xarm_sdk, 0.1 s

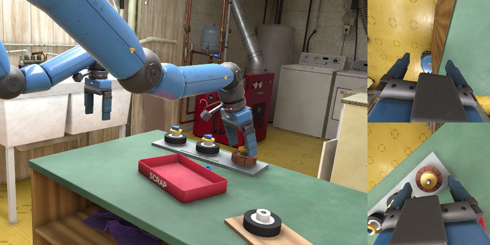R 745 -238 66, 31 -13 -94, -38 -93 0, 94. L 555 241 87, 0 0 -100, 0 -100 0, 94. Base. Camera -130 -800 385, 71 66 -25, 69 -72 8
right.set_servo_cartesian([745.0, -238.0, 66.4, 179.9, -19.9, -22.2])
right.set_gripper_position(850)
left.set_servo_cartesian([554.5, 241.4, 87.2, -180.0, 0.0, 0.0])
left.set_gripper_position(850)
base.move(0.0, 0.0, 0.0)

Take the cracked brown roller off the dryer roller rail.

right.set_servo_cartesian([752.0, -241.1, 46.6, 179.9, -19.9, -22.3])
base.move(0.1, 0.0, 0.0)
